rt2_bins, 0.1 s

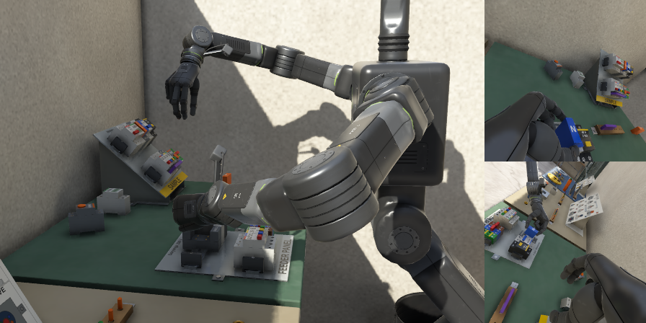R 521 -164 284, 0 0 -100, 18 98 0, 52, tips 15 13 124, 24 80 126, 6 80 125, -10 40 66, -21 39 60. L 416 111 107, -4 -92 -39, -99 -1 12, 26, tips 15 -18 124, 15 -73 125, 6 -45 62, -10 -43 56, -22 -42 51. Base. Camera 160 1099 458, 16 -96 -23, -99 -16 1

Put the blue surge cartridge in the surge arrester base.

0 128 128 128 128 128 128 117 128 128 128 128 128 128 128 128 128 128 128 128 128 128 128 128 127 126 128 128 127 228 128 128 128 128 128 128 128 128 128 128 128 128 128 128 128 128 128 128
